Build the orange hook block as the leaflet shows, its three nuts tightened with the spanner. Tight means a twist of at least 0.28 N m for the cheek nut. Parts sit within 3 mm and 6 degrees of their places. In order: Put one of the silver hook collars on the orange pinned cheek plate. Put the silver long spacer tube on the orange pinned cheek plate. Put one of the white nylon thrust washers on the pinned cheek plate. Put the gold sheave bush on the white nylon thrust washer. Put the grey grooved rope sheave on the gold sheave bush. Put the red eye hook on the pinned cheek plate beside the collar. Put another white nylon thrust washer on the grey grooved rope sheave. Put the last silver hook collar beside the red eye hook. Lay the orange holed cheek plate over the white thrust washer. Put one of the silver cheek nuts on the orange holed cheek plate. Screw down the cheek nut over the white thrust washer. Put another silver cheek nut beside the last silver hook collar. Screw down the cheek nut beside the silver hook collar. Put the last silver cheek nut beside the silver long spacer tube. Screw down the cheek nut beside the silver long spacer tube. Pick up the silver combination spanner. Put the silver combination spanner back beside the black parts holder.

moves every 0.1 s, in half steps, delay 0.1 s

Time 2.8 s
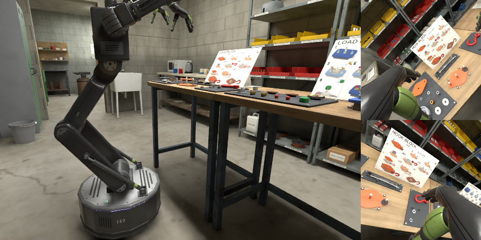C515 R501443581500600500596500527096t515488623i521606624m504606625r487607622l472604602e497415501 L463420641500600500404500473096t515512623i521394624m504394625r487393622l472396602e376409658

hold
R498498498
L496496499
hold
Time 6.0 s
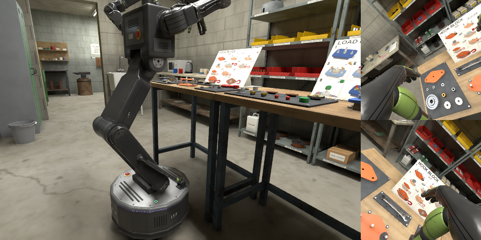C515 R525441618500600500576500565096t515488623i521606624m504606625r487607622l472604602e555411543 L465419658501600500424501435096t515512623i521394624m504394625r487393622l472396602e378406637

L480514539495498493500e482530505
R499498496 L477518548495500491500e481542511
L476528556492500489500e482552517
L477540564492500489500e483558519
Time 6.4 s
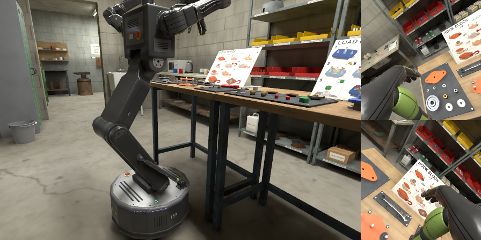C515 R525441618500600500576500565096t515488623i521606624m504606625r487607622l472604602e555411543 L460423668507600495424502435096t515512623i521394624m504394625r487393622l472396602e375413639

L482554567492502489500e487566522
L486566569492504489500e494572525
L494578566490508489500e502574528
L505588560491510491500e508580529
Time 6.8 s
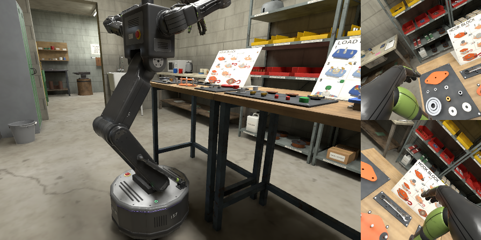C515 R525441618500600500576500565096t515488623i521606624m504606625r487607622l472604602e555411543 L457436683516598488424505436096t515512623i521394624m504394625r487393622l472396602e372427643

R499498496 L520598554493512493500e521580535
L535602543495516497500e529574534
L547606531498520498500e535570533
L560608522500522500500e545566534
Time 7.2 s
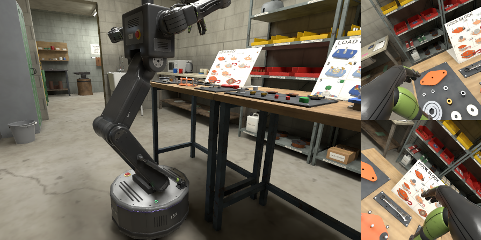C515 R525441618500600500576500565096t515488623i521606624m504606625r487607622l472604602e555411543 L461458694518596481417504444096t515512623i521394624m504394625r487393622l472396602e376444650

L570602512502524500500e551556531
L577592501504526501500e557546530
L577586491505526503500e561540527
L577578485507526505500e564536525
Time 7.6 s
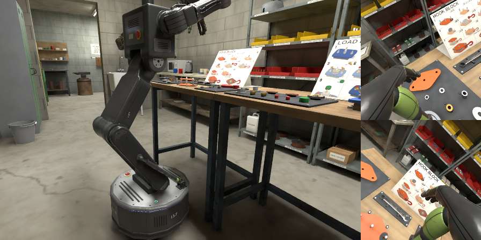C515 R525441618500600500576500565096t515488623i521606624m504606625r487607622l472604602e555411543 L476480697513597479408504460096t515512623i521394624m504394625r487393622l472396602e387456657

L572568481511526504500e558526520
L566556480511524504500e553516516
L556544480511522504500e546510513
L548534481511518504500e544508512
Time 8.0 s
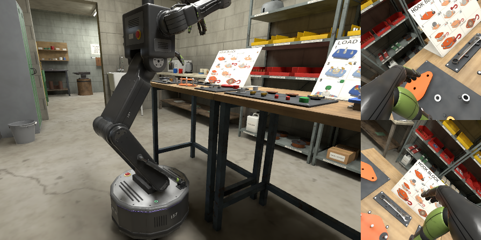C515 R525441618500600500576500565096t515488623i521606624m504606625r487607622l472604602e555411543 L491495694505598483402502479096t515512623i521394624m504394625r487393622l472396602e400462662

L536526483508514503500e536506509
L524516486506510501500e525504506
L515508492504506501500e517502504
hold
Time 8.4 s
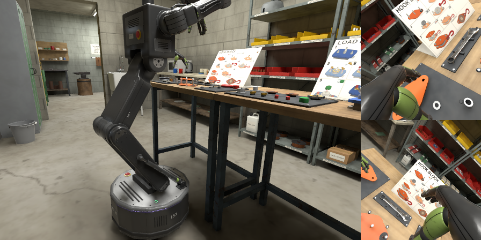C515 R525441618500600500576500565096t515488623i521606624m504606625r487607622l472604602e555411543 L498501692502599488401500488096t515512623i521394624m504394625r487393622l472396602e407463663

hold
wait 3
L499494494
hold
hold
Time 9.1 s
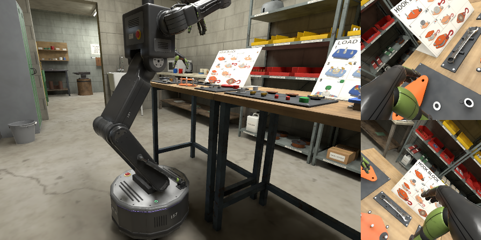C515 R525441618500600500576500565096t515488623i521606624m504606625r487607622l472604602e555411543 L499501692501599488401500489096t515512623i521394624m504394625r487393622l472396602e408463664

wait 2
R497500496500500502500
R493502497501498506500
R488506498502496512500
R480510499505496519500e508510497
